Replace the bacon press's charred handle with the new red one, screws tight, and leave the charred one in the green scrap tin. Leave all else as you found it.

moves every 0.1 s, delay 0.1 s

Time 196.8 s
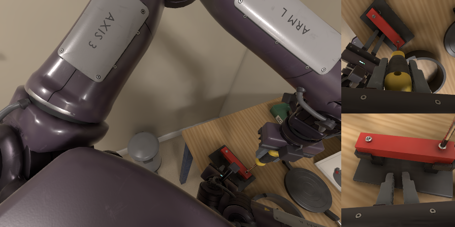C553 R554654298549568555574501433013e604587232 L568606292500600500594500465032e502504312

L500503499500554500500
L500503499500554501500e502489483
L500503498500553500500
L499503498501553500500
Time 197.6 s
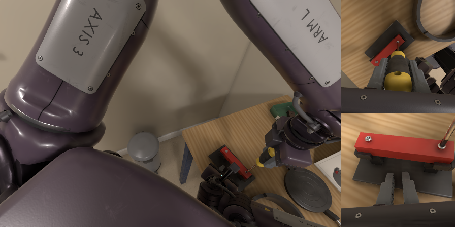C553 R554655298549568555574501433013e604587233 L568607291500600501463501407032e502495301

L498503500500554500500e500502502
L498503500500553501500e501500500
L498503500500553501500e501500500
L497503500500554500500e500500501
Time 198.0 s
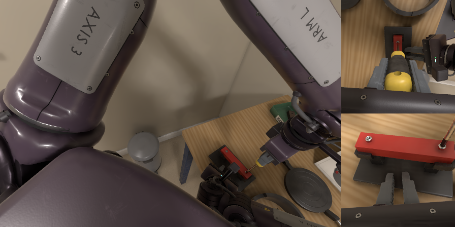C553 R554655298549568555574501433013e604587232 L568607290500600501408501461032e502495300

L497503500500550500500e500501502
L498503500500532500500
hold
hold
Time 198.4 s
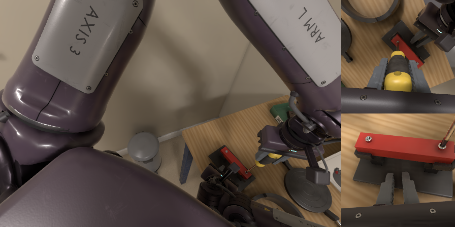C553 R554655298549568555574501433013e604587232 L567607290501600501404500527032e502494300

hold
L499499500500497500500
L499496500500490500500
L500495500500473500500
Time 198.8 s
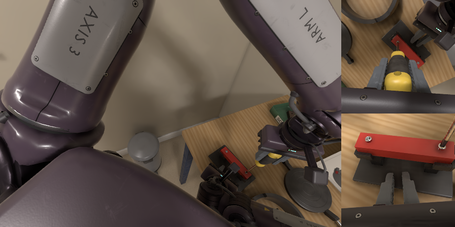C553 R554655298549568555574501433013e604587232 L567607290500600501403500525032e501494300

L501497499500455499500
L501499500500447499500
L501500501500446499500
L501500501499446499500
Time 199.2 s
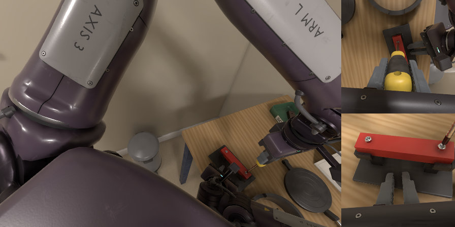C553 R554655298549568555574501433013e604587232 L568606290500600501406501467032e501498305

L500500501499446499500
L500500501500446500500
L500499502500446500500
L499499501500446499500
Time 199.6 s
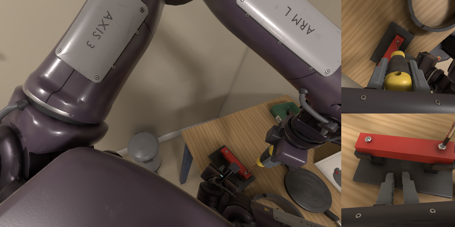C553 R554655298549568555574501433013e604587232 L568606290500600501470501405032e502506313

L499500501500446499500
L499500502500445499500e502513508
L499500502500446500500
L498500501500446500500
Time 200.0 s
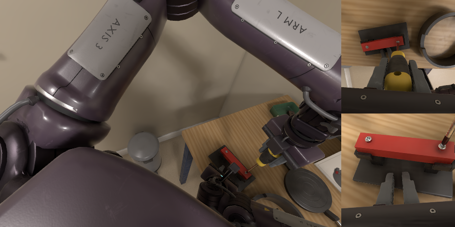C553 R554655298549568555574501433013e604587232 L568606291501600501541501409032e502510317

L498499501500445499500e499506505
L498499501500445499500e499500501
L497500501499446500500e499498500
L497500500499446499500e499501502
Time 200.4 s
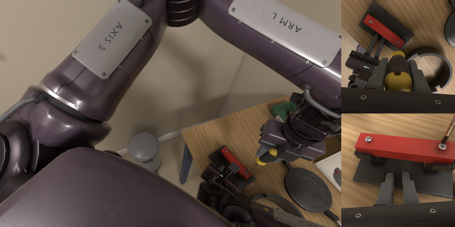C553 R554655298549568555574501433013e604587232 L568605292500600501598500479032e502513319

L498499500500446499500e499501501
L497500499500445500500e500499499
L497500499499445500500e500500500
L498499498499446499500e499500501
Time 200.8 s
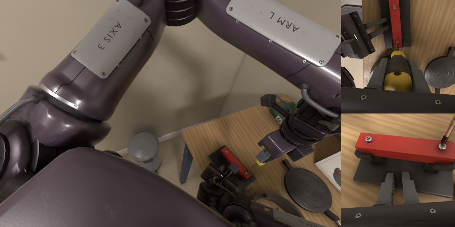C553 R554655298549568555574501433013e604587232 L567606292500600501581499558032e502513319

L498500499500448499500e500501500
L499503499500460500500
L499506499500479500500
L500504500500510500500
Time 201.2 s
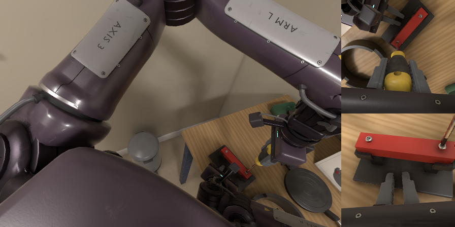C553 R554654298549568555574501433013e604587232 L567606291500600501528499596032e502515320

L500503501500538500500e500491494
L500503501500551500500
L501503501500554500500
L501503500501553501500
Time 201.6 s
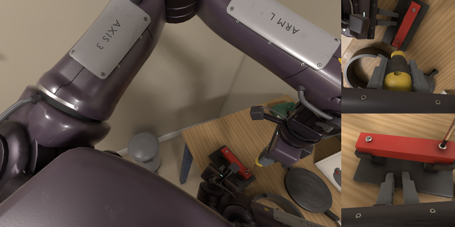C553 R554654298549568555574501433013e604587232 L567607292501600501574499567032e502510317

L501503500501553501500
L501503500500554500500
L500503500500554500500
L500503499500554500500
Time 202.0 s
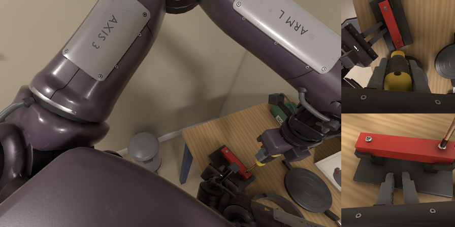C553 R554654298549568555574501433013e604587232 L568607292500600501600500504032e502507314

L500503499500553500500
L500503499500553500500e501487485
L500503499500554500500
L500503498501554500500
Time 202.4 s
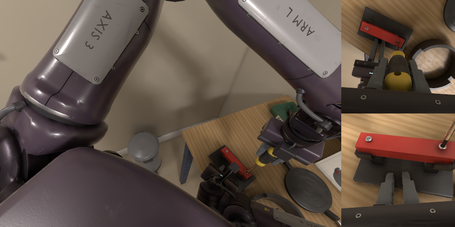C553 R554654298549568555574501433013e604587232 L568607291500600500573500432032e502501308

L500502498501554500500
L499503499500554500500
L499503499500554500500e501494490
L499502498501553500500e502498495
